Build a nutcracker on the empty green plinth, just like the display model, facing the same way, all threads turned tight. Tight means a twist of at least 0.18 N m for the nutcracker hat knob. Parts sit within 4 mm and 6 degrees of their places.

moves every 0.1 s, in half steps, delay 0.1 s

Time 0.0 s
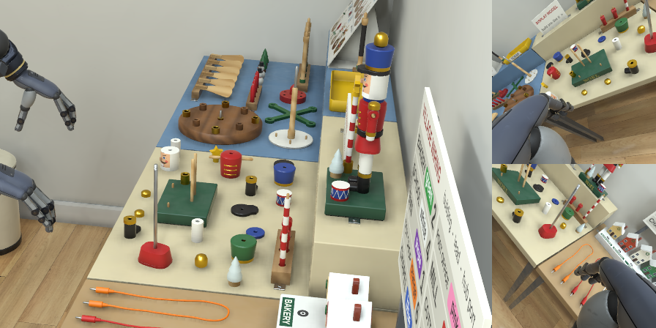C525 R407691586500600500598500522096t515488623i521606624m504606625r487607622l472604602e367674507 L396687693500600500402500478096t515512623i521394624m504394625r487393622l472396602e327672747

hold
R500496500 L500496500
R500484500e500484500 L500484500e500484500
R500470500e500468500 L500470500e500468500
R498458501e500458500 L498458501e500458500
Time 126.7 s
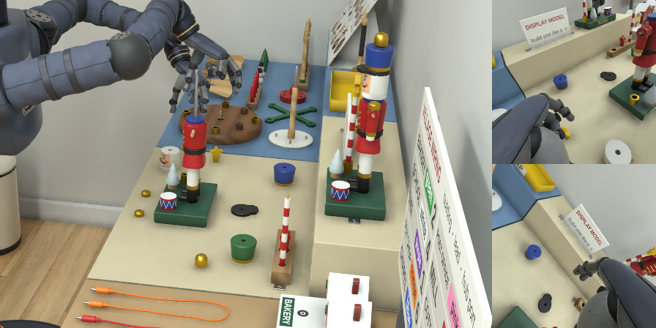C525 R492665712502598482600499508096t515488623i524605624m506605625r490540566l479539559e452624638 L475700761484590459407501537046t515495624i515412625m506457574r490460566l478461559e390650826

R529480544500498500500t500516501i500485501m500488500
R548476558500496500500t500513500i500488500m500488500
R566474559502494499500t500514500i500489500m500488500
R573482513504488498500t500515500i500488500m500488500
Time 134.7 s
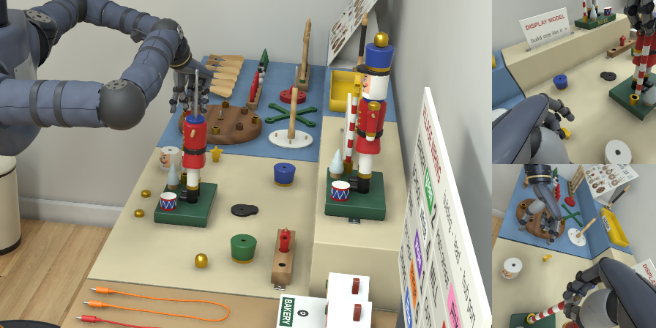C525 R478675710500600500557500582002t515539624i525555625m506556625r490543556l478542551e452639610 L475700761484590459407501537046t515495624i515412625m506457574r490460566l478461559e390650826

hold
R498504496502500495500
R496510495506500493500
R496516495505500496500
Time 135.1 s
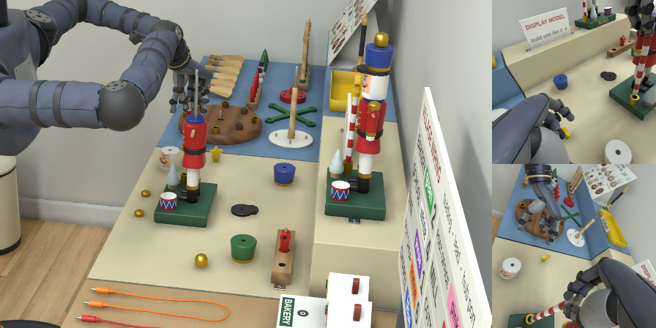C525 R478676709503600502557497582002t515539624i523556625m506556625r490543556l478542551e452640609 L475700761484590459407501537046t515495624i515412625m506457574r490460566l478461559e390650826

R497518499
R500512500
hold
hold
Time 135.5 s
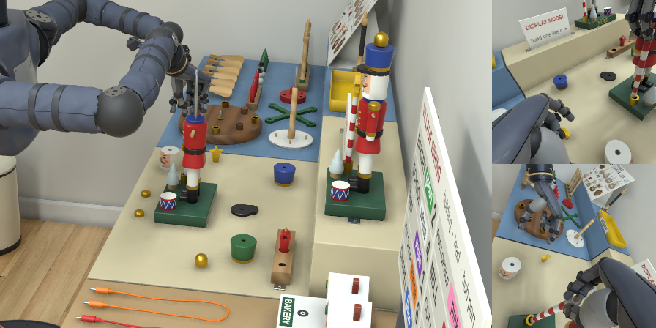C525 R478678709504600503557495582002t516539624i523555625m505555624r490543556l478542551e452642608 L475700761485590459407501537046t515495624i515412625m506457574r490460566l478461559e390650826

hold
R500490500
R500478500
R498480501499500498500
hold
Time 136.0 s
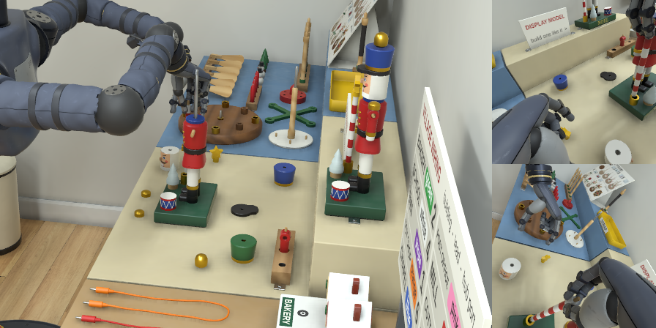C525 R478675709504600503557496582002t516539624i523556625m505556625r490543556l478542551e452640608 L475700761484590459407501537046t515495624i515412625m506457574r490460566l478461559e390650826

hold
Rt500513496m500494497
hold
R497506499
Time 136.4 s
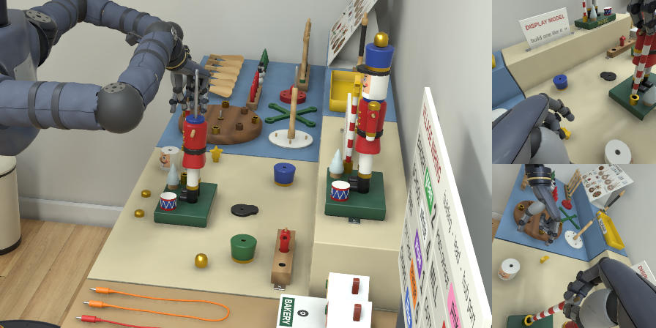C525 R477675709504600503557495582002t515539624i523555625m505556625r490543556l478542551e452640608 L475700761484590459407501537046t515495624i515412625m506457574r490460566l478461559e390650826

R494514500
R496518500
R497516499
R500510500
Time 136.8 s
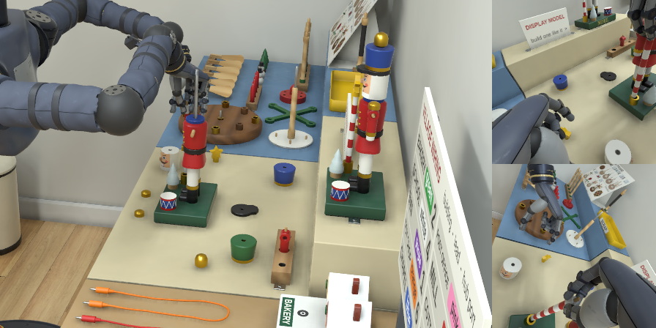C525 R477678709504600503557496582002t515539624i523555625m505556625r490543556l478542551e452642608 L475700761484590459407501537046t515495624i515412625m506457574r490460566l478461559e390650826

hold
hold
hold
R499506498
R499514498
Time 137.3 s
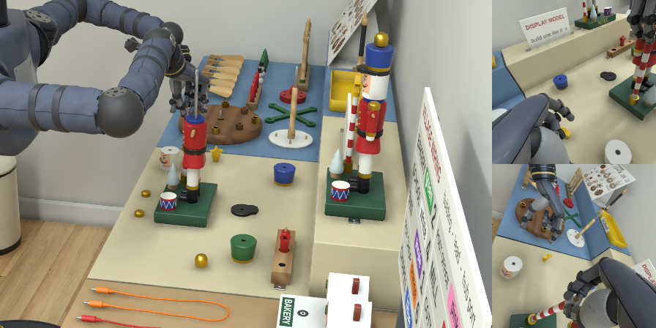C525 R477679709504600503557495582002t515539624i523556625m505556625r490543556l478542551e452642608 L475700761484590459407501537046t515495624i515412625m506457574r490460566l478461559e390650826

R500518500
R500518500
R500516500
R500514500
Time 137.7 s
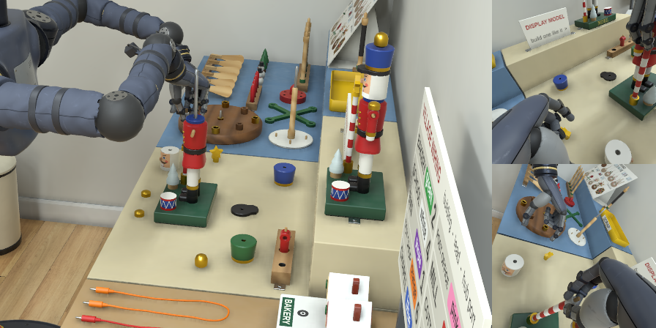C525 R477683709504600503557496582002t515539624i523555625m505556625r490543556l478542551e452645608 L475700761484590459407501537046t515495624i515412625m506457574r490460566l478461559e390650826

R500510500
hold
hold
R500502500500498500500t500506498i499496499m500497499
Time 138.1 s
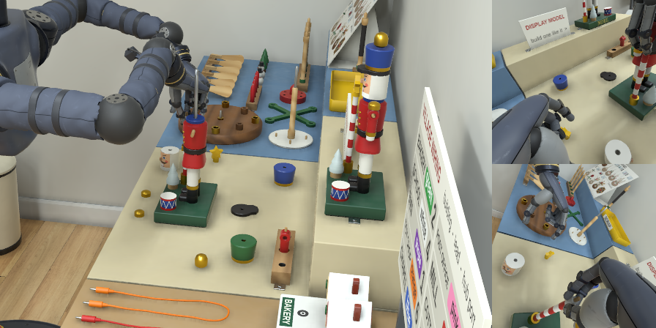C525 R477684709504600503557495582002t515539624i523555625m505556625r490543556l478542551e452645608 L475700761485590459407501537046t515495624i515412625m506457574r490460566l478461559e390650826

Rt501500500i500499500m500499500
R499502498500498500500t500498500i500501500m500502500
Rt500497500i500503500m500503500
Rt500497500i500504500m500504500
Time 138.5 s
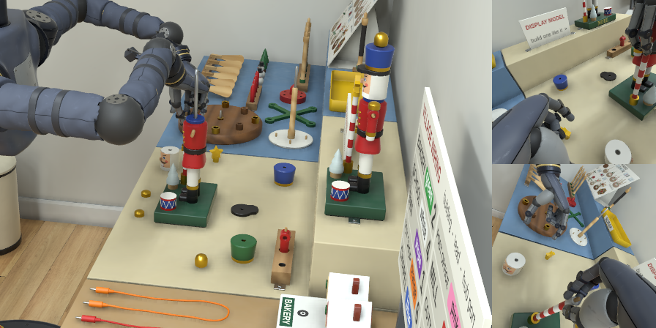C525 R477685709504600503556495583007t515536625i523557625m505558625r490543556l478542551e452646607 L475700761484590459407501537046t515495624i515412625m506457574r490460566l478461559e390650826

R500498500t500492500i500509500m500508500r500499502l500499501
R502484499501504502500i500506500r501497503l501497503e499486498
R504466498501508502500i500504500m501504500r500499505l501498505e500474504
R510444498501512502500r500499503e499462509
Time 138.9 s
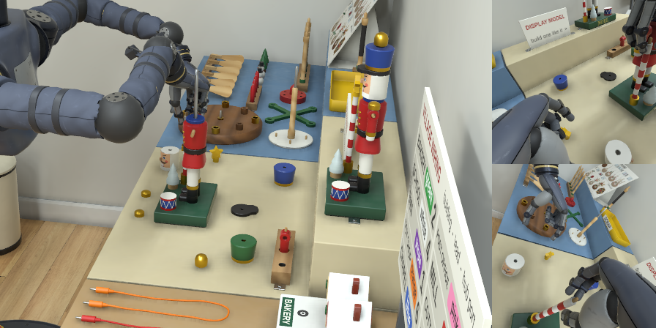C525 R477681709503600503558496581021t515529625i523565625m506565625r490541559l479539554e452643608 L475700761484590459407501537046t515495624i515412625m506457574r490460566l478461559e390650826

R514426498501514502500r500501505l500500502
R520430496501516502500r500499505l500501503
R522446495501516502500
R514470498r500500502l500500503
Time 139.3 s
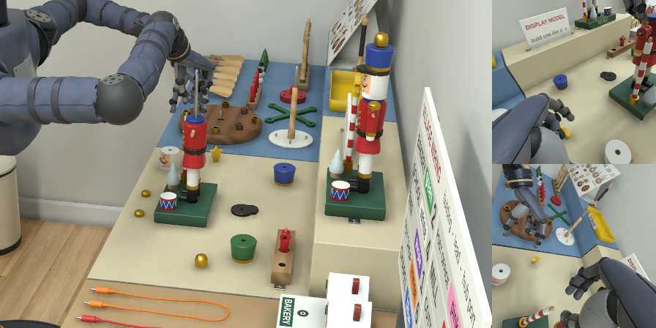C525 R481667708502600503567496574022t515528625i523565625m506565625r490540565l478540557e452635610 L475700761484590459407501537046t515495624i515412625m506457574r490460566l478461559e390650826

R506490500r500500501
R502500499500500500500
hold
Ri500501500
Rt500496501i500507502m500497498
Rt500484502i498520503m499485486
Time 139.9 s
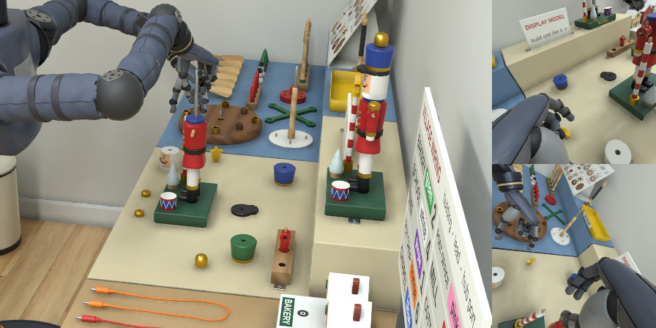C525 R482666708502600504568496573022t515528625i523565625m506565625r490540566l478539559e452634610 L475700761484590459407501537046t515495624i515412625m506457574r490460566l478461559e390650826

Rt500471501i496529501m499477467
Rt500467498i493531496m500483457
Rt500475496i494521495m501494470
Ri496511497m501499486
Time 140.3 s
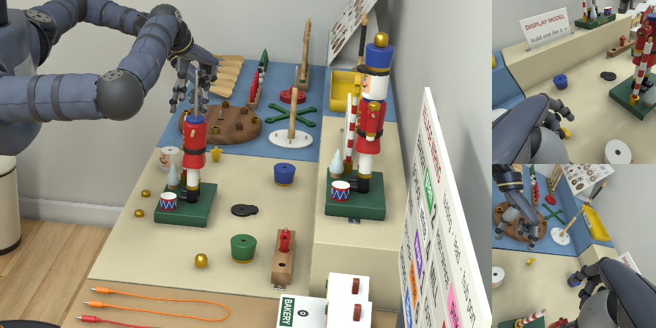C525 R482666708502600504568496573059t515497625i518599626m506542585r490540566l478539559e452634610 L475700761484590459407501537046t515495624i515412625m506457574r490460566l478461559e390650826

Rm500500495
Rm500501496
R502498499t500505501i499494501
R521486498501508502500t500516502i499483502m500501498
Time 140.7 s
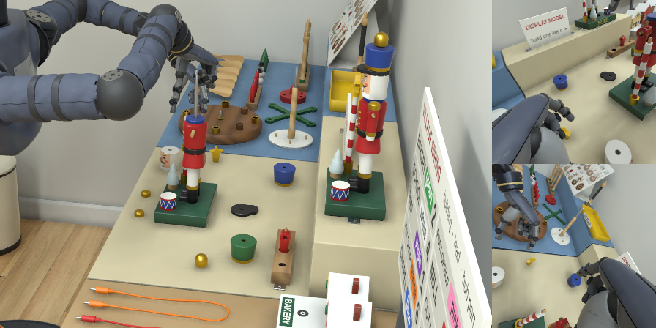C525 R482666708502600503568496573071t515488623i516606624m506543575r490540566l478539559e452634610 L475700761484590459407501537046t515495624i515412625m506457574r490460566l478461559e390650826

R543472495502520504500t500516501i500484501
R569478493503528503500t500513500i500487500
R590492492504532505500t500511500i500489500
R598514491504532505500t500514500i500487500e507500532
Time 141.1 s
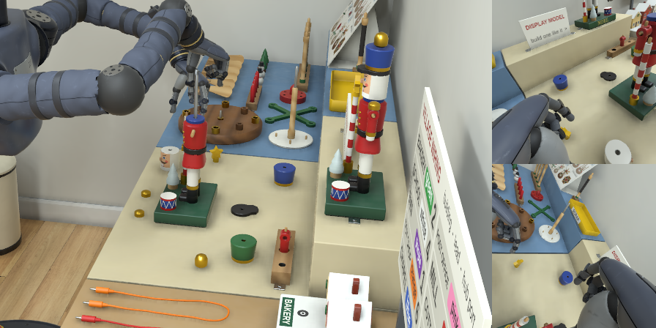C525 R494662707500600505579497561044t515506624i515586625m506544574r490540566l478539559e452633615 L475700761485590459407501537046t515495624i515412625m506457574r490460566l478461559e390650826

R598532489503530503500t500513500i500488500
R593538485504528500500t500500499i500499500
R589544475505528502500t500504499i500495499m500500499r500500499l501500500
R582546459505530502500t500502500i500496500m500500501r500500501
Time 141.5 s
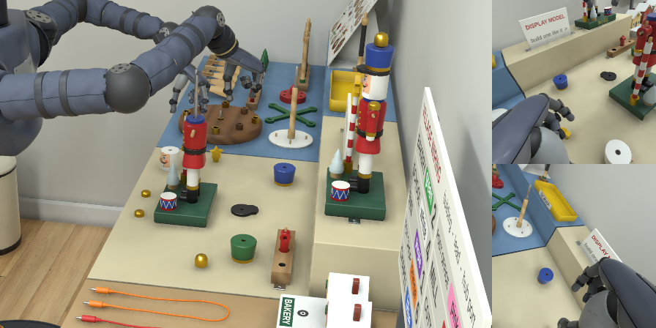C525 R515668704498600508591498542029t515516624i515576625m506544574r490540566l478539559e454636621 L475700761484590459407501537046t515495624i515412625m506457574r490460566l478461559e390650826

R575546447503528501500i500496500r500500501
R565544432504526500500t500503501m500500501
R551542420504526500500t500505500i500495500m500500499r500500499e498518468
R538538410503524501500t500501500i500499500m500500499e492512456
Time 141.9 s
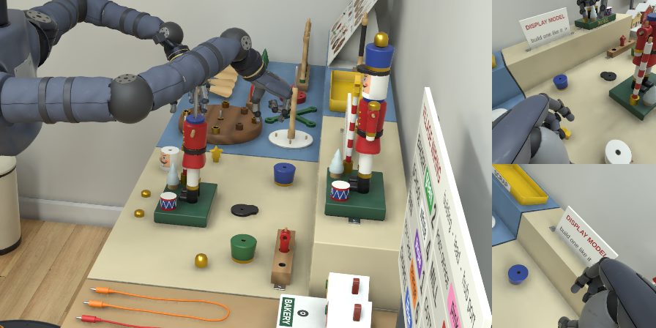C525 R530678692498599512598499522023t515520625i515572625m506543575r490540567l479539559e454642618 L475700761484590459407501537046t515495624i515412625m506457574r490460566l478461559e390650826

R528532406503520501500t500501500
R518530403503518501500t500499500m500500501
R511528402504516498500
R506528400504514498500
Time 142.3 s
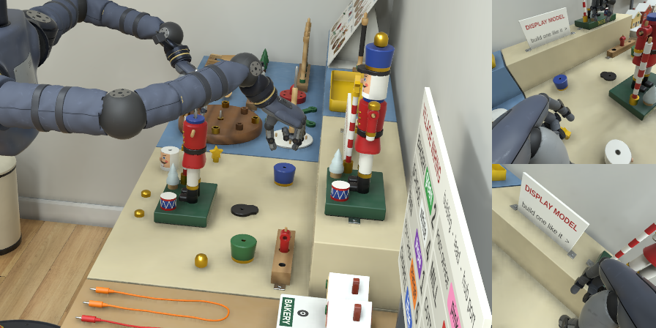C525 R536686671499599514600500507021t515522624i515571625m506543574r490540566l479539559e451646606 L475700761484590459407501537046t515495624i515412625m506457574r490460566l478461559e390650826

R503530399503514501500e476516438
R503534403503514501500e474514444
R502540406503514501500e474516448
R502548412501512502500
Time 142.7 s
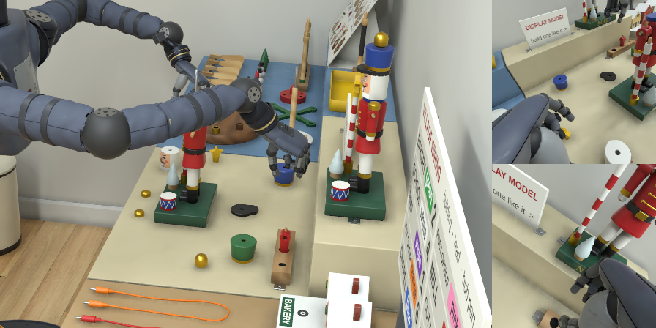C525 R537693649501599517600500496021t515522624i515571625m506543574r490540566l479539559e446650593 L475700761485590459407501537046t515495624i515412625m506457574r490460566l478461559e390650826

R503554420501510502500
R503556445500508500500
R502550469500506500500
R500530489
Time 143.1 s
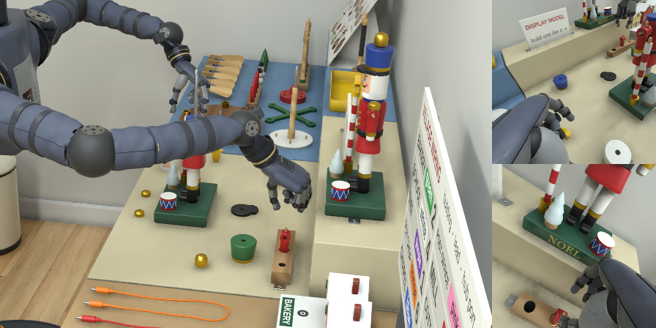C525 R538704635502598517599500489021t515522624i515572625m506543574r490540566l479539559e442655588 L475700761484590459407501537046t515495624i515412625m506457574r490460566l478461559e390650826

R499510498
R500500500
hold
R500502500
R498518501502498499500
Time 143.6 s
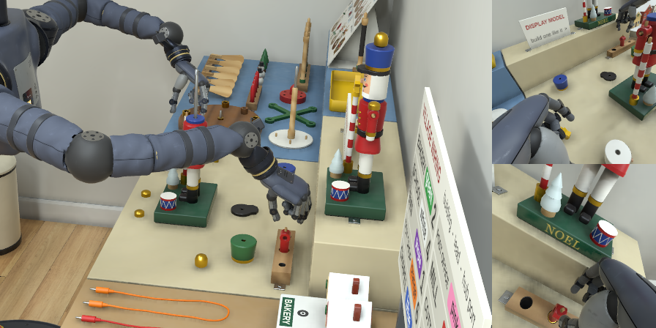C525 R538707634502598517599500488021t515522624i515572625m506543574r490540566l479539559e442656588 L475700761484590459407501537046t515495624i515412625m506457574r490460566l478461559e390650826

R498540501501496497500t500503500i500498500
R500548500t500505500i500496500
R500542500t500505500i500496500e502510504
R500526500t500505500i500495500e501502502
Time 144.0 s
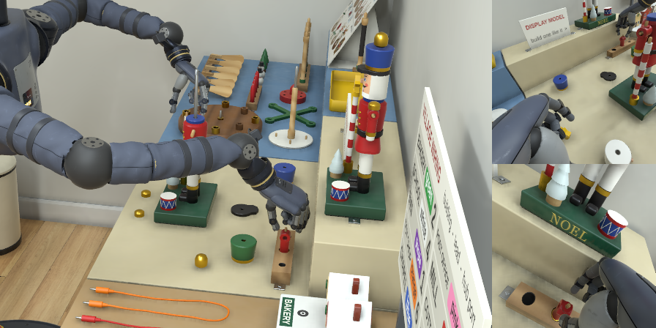C525 R538715634502598518600500490016t515525624i515569625m506543574r490540566l479539559e442660588 L475700761484590459407501537046t515495624i515412625m506457574r490460566l478461559e390650826

Rt500504500i500495500e501504502
Rt500504500i500495500
Rt500504500i500495500
Rt500501499i500498499
